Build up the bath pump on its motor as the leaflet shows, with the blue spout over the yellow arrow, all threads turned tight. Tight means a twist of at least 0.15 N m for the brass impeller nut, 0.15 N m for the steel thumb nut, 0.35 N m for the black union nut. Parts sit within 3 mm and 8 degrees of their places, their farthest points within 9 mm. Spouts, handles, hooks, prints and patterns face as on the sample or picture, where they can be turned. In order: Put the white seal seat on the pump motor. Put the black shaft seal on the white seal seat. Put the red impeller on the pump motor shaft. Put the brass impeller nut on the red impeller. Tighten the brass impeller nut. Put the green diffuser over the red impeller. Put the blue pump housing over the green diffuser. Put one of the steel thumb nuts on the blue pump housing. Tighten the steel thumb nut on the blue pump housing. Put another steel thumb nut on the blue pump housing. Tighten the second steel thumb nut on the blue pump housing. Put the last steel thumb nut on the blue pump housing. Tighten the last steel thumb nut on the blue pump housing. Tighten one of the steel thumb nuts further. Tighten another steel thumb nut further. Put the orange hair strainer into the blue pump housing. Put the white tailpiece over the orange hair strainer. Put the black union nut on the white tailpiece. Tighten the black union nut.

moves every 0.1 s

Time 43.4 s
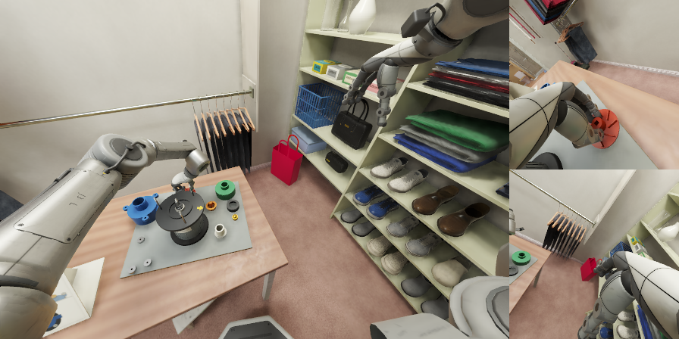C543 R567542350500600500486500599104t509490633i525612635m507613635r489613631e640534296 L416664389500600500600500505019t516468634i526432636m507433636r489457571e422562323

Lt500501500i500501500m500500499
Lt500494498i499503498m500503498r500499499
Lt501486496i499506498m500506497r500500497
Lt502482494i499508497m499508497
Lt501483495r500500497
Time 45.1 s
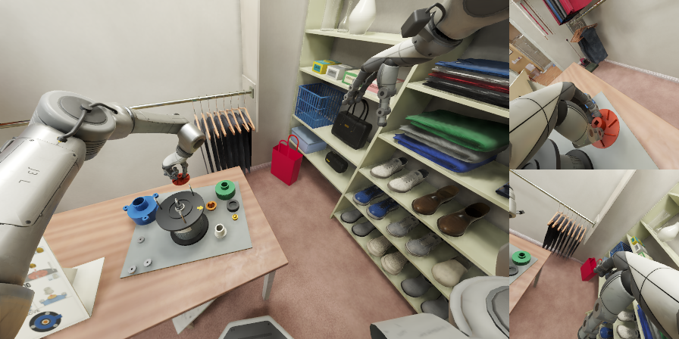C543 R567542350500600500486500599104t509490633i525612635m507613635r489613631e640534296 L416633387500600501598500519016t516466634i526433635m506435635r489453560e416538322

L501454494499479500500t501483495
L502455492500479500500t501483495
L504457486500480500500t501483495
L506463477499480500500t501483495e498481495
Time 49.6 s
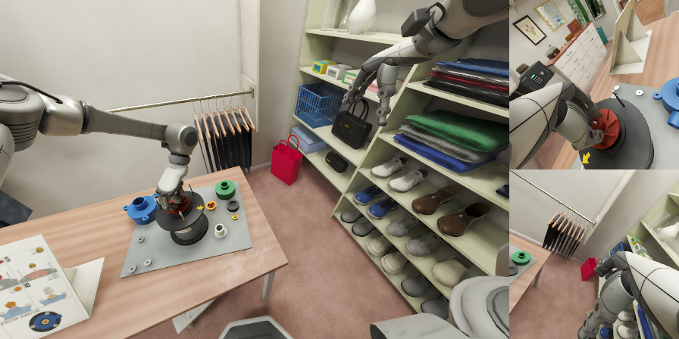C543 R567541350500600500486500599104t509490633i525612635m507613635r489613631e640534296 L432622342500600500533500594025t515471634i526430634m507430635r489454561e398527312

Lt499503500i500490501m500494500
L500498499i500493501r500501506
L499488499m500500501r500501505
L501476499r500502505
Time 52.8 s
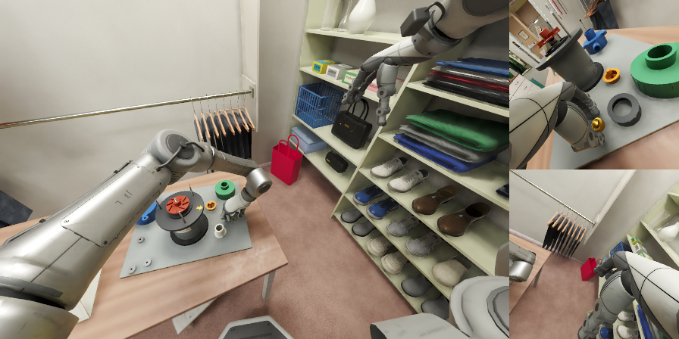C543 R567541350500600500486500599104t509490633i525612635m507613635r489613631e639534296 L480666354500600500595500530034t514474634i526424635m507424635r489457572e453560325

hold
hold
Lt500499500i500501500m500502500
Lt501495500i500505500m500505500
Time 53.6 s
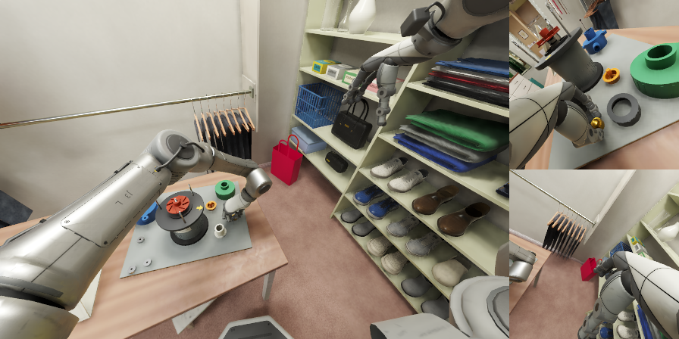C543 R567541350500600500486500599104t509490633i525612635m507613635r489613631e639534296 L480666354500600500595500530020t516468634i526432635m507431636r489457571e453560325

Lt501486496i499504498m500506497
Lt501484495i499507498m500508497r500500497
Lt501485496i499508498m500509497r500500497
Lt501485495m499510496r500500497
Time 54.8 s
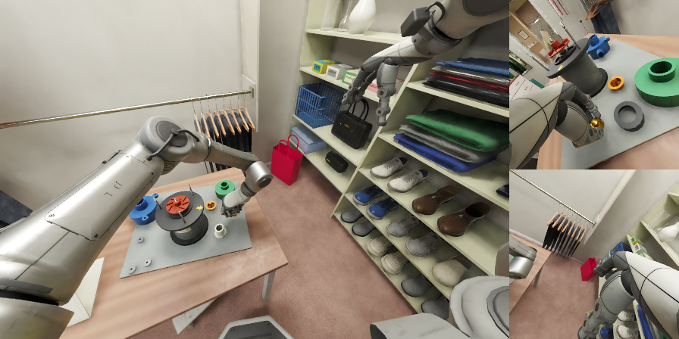C543 R567541350500600500486500599104t509490633i525612635m507613635r489613631e639534296 L480655354500600501595500530017t516466634i525433635m506433635r489455561e451553326

L496446498500495500500t500487496i499506498m500507497
L494447498499491500500t500485495i499507498m500508497
L494449498499486500500t500484495
L493452497499482500500t500483495i499508498m500509497e489474498
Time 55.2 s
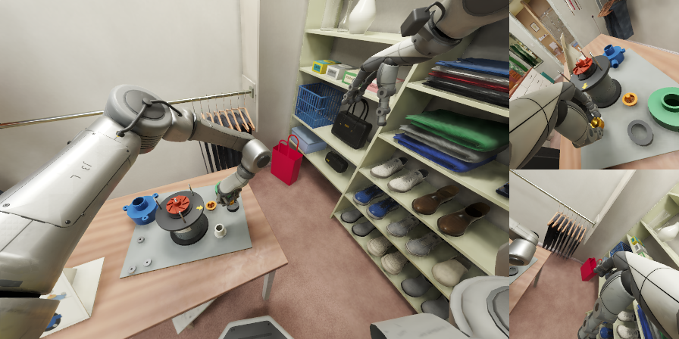C543 R567541350500600500486500599104t509490633i525612635m507613635r489613631e639534296 L478634354500600500590500544016t516465634i525433635m506433635r489453560e444538326

L493452497500480500500t500484495m500509496
L491453497500481500500t500484495
L485456496499481500500t500484495i499508497m500510496
L477461494499481500500t500484495
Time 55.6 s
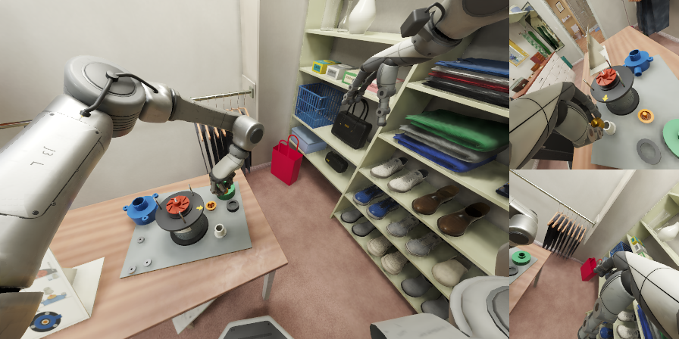C543 R567542350500600500486500599104t509490633i525612635m507613635r489613631e639534296 L473615352500600501574500567016t516465634i526434635m507433635r489453560e437527324

L467472492499481500500t500484495
L459483490500481500500t500483495
L454492489500480500500t500483495m499509496
L454497488499480500500t500483495
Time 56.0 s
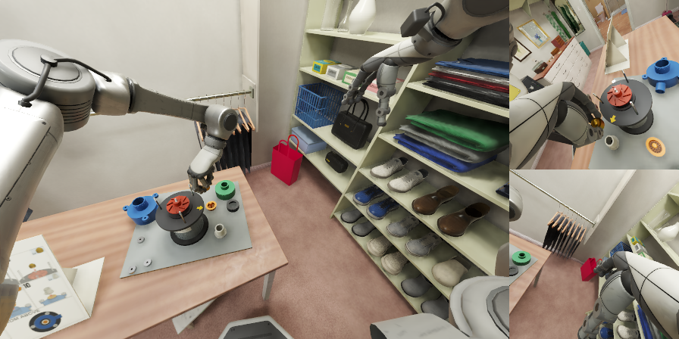C543 R567541350500600500486500599104t509490633i525612635m507613635r489613631e640534296 L457609349500600501553499585016t516465634i526434635m507433635r489453560e420521320

L454500488499481500500t500483494
L454500489500482500500t500483495e462499485
L454499488500482500500t500483495e463498483
L457501488499484500500t500484495e466500483
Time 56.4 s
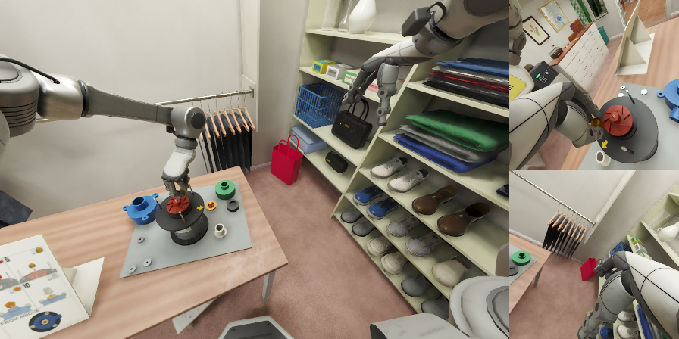C543 R567541350500600500486500599104t509490633i525612635m507613635r489613631e640534296 L439609344500600501529499596016t516465634i526434635m506433635r489453560e403520313

L467508491499489500500t500483495
L480514495500494500500t500483495
L492511498t500483495
Lt499486495i499506498m500508497
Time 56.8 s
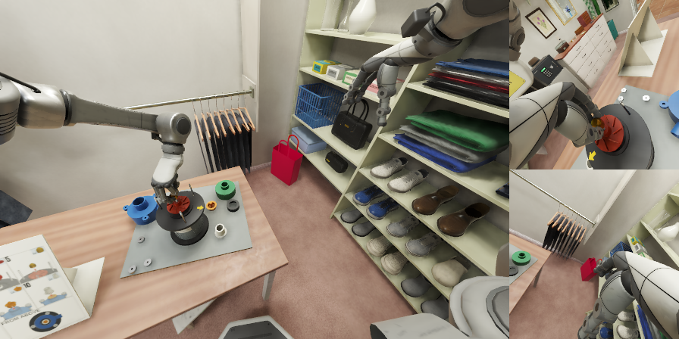C543 R567541350500600500486500599104t509490633i525612635m507613635r489613631e640534296 L432614343500600500521499598016t516465634i526434635m506433635r489453560e396522309

Lt499489497i499504499m500506498
Lt499489497
Lt499489497
Lt499489496
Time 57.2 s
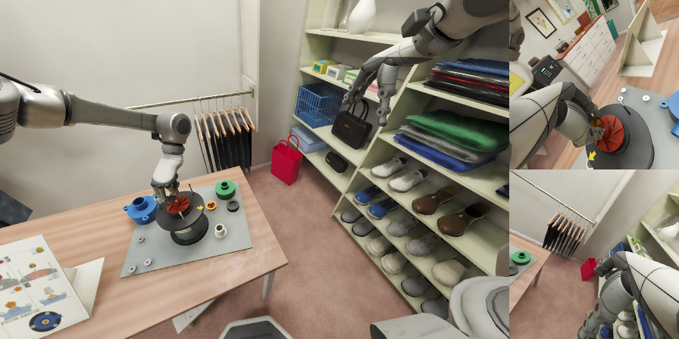C543 R567541350500600500486500599104t509490633i525612635m507613635r489613631e640534296 L432613343500600500521499598017t516466634i526433635m507433635r489453560e395522309

L500503499t499489496
L500509499t499489496
L500510499t499489497
L500505499t499489497
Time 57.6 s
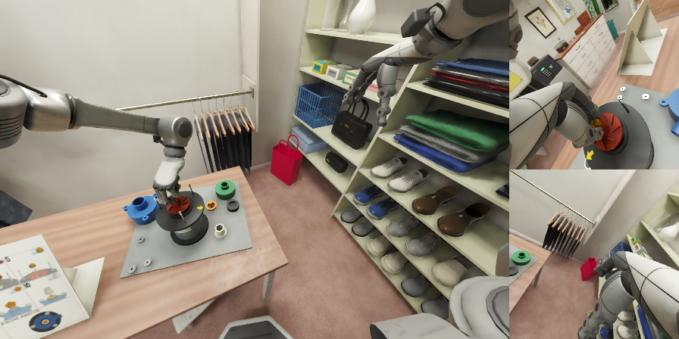C543 R567541350500600500486500599104t509490633i525612635m507613635r489613631e640534296 L432617343500600500522500598017t516466634i526433635m507433635r489453560e396524310

L500501499500500500500t499489497
Lt499489497
Lt499489497
L499501498t499489497
L499503498t499489497
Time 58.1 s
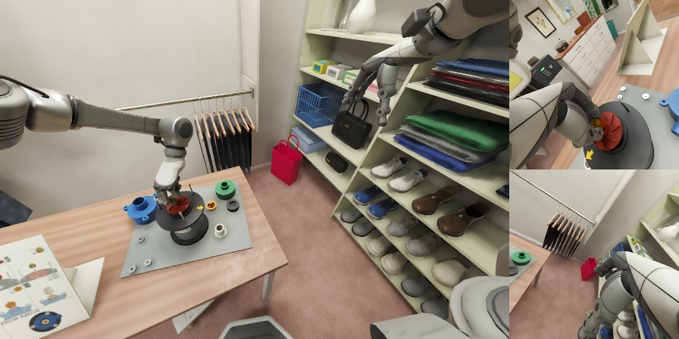C543 R567541350500600500486500599104t509490633i525612635m507613635r489613631e640534296 L432617343500600500522500598017t516466634i526433635m507433635r489453560e396525310

L499504499t498489497
L499502499t499489497
Lt499486496i499505498m500507497
Lt499484495i499506498m500508497
Lt499483495i499507498
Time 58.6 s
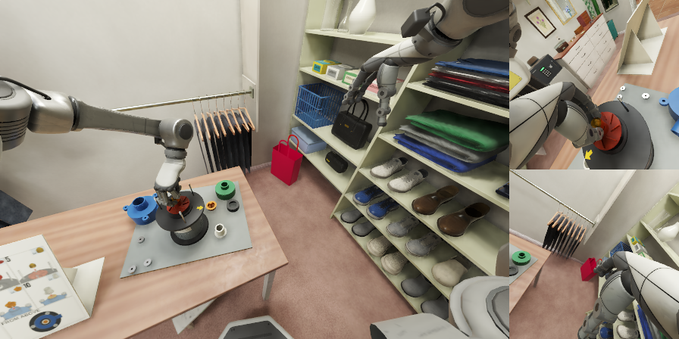C543 R567541350500600500486500599104t509490633i525612635m507613635r489613631e640534296 L432618343500600500522500598016t516466634i525434635m507433635r489453560e396525311

L499500499500502500500t500476492i498510497m500511495
L499500499500506500500t500475491i498511497m499512495
L499500499500518500500t500475491
L499500498500535500500t500478492i499510497
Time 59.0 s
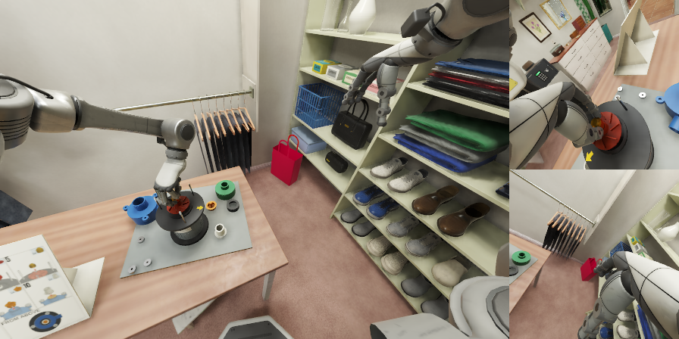C543 R567541350500600500486500599104t509490633i525612635m507613635r489613631e640534296 L432618343500600500532500595015t516465634i525434635m506433635r489453560e397525311

L499500498500547500500t499480493i499509497m500511496
L500500498500552500500t499482494i499507497m501509496e516483503
L500500498500553500500t499485495i498506498m501507497
L499500499501552501500t498486496i498505499
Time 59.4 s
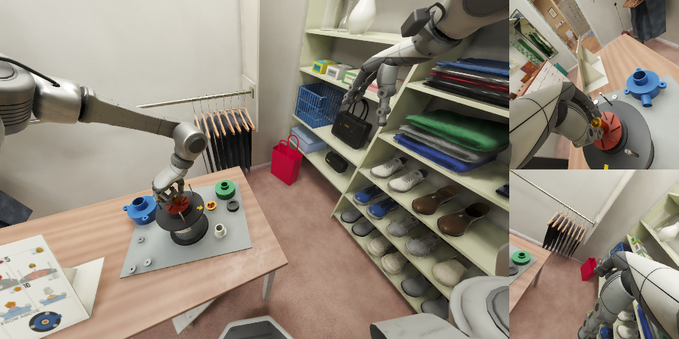C543 R567541350500600500486500599104t509490633i525612635m507613635r489613631e640534296 L432618343501600500586500551016t516465634i526434635m507434635r489453560e402518312

L499500499501552501500t498487496m500507498e504481495
L499500499500552500500t498486495i499506498m499508497
L499500499500552500500t498486496m499507497
L499500498500552500500t498487496i499505498
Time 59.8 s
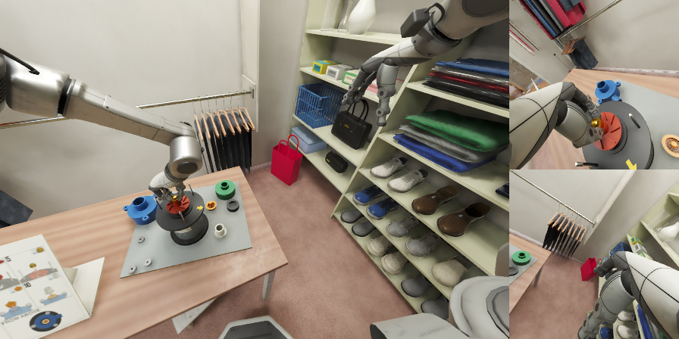C543 R567542351500600500486500599104t509490633i525612635m507613635r489613631e640534296 L432618343500600500598500479016t516466634i525434635m506434635r489453560e401510308

L500500498500552500500t498485495i499506498m500507497e483484482
L499500498500552500500t499481494i499508498m500509497
L499499498501551500500t499479493i499509497m500510496
L499499498501551500500t499477492i498510497m500511495e470491472
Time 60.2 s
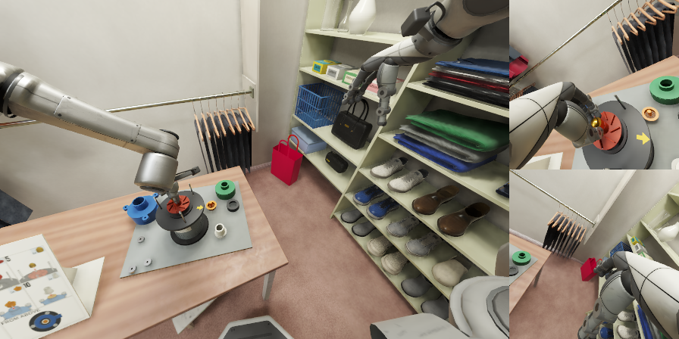C543 R567541351500600500486500599104t509490633i525612635m507613635r489613631e640534296 L432618343500600500557500418015t516465634i526434635m506433635r489453560e392504299

L499500498500552499500t499479493e463499468
L500500498500552499500t499481494i498509497m500510496e456510464
L499499499501541499500t498483494i499508497m500510496e462514469
L499499499501521499500t498484495m500509497
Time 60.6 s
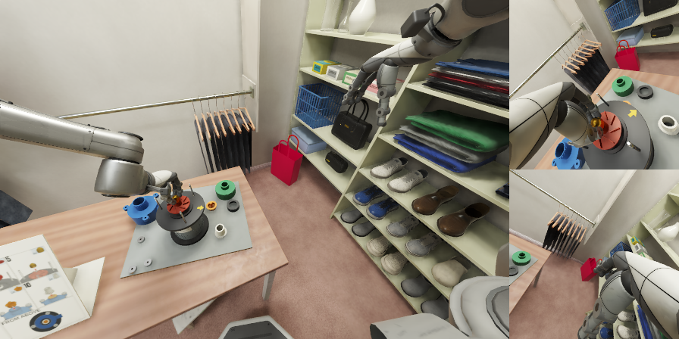C543 R567541351500600500486500599104t509490633i525612635m507613635r489613631e641534296 L433618342500600500491500400015t516465634i526434635m507433635r489453560e377506286

Lt498485495i498507498
Lt498486496i498507498m500508497
Lt498486496
L500499499500498500500t499493498i500503499m500504498
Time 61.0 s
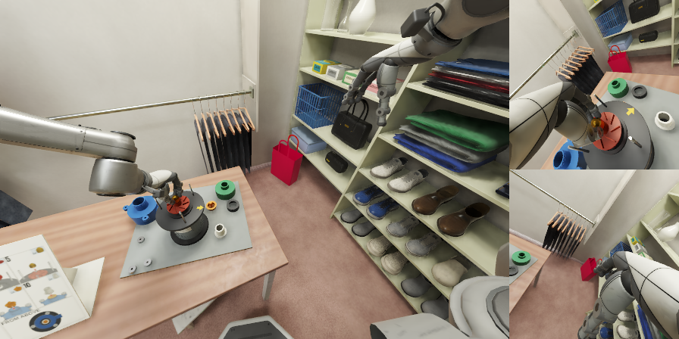C543 R567541351500600500486500599104t509490633i525612635m507613635r489613631e640534296 L432618342500600500486500401016t516465634i526434635m507433635r489453560e375506284

L500499498500497500500t500499500i501500500m499500500
L500499498500495500500t500500499i500499500m500499500
L500499498500493500500t500501500
L500500498500481500500i500499500m500499500
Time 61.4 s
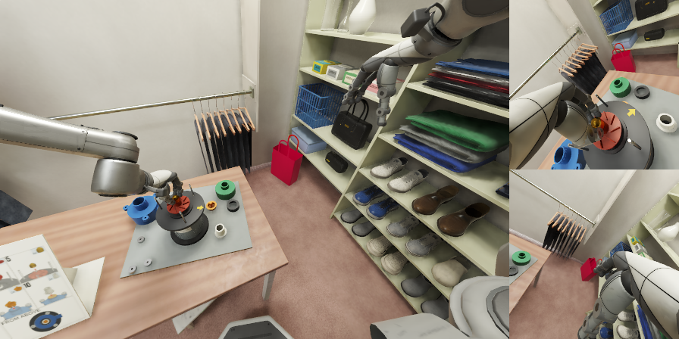C543 R567541351500600500486500599104t509490633i525612635m507613635r489613631e640534296 L432618342500600500492500400019t516467634i526432635m506431636r489453560e376507285

L500500499500464500500t500501500i500499500
L500500499500451500500t499504500i500495500m500495500e524511533
L500500500500446500500t499505500i499493499m500494499r500502505
L500500500500445500500t499505500i499493499m501495499r500503507e535510537
